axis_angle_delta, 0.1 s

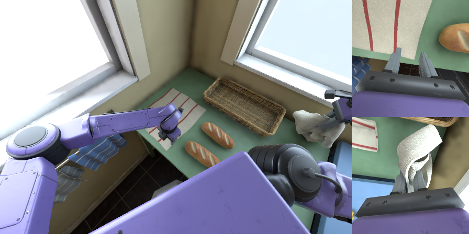R 88 -705 957, 0 0 -100, 68 -73 0, 18. L 354 -112 849, 3 1 -100, -93 -36 -4, 45. Base. Head -26 57. Camera 113 -31 1433, 49 -23 -84, -44 -90 0

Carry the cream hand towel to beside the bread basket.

right position: -0.1 -0.1 -5.3; rotation: -0.19 -0.01 -0.98 0.5; gripper: 1.1
left position: 0.0 0.0 0.0
base: 0.0 0.0 0.0
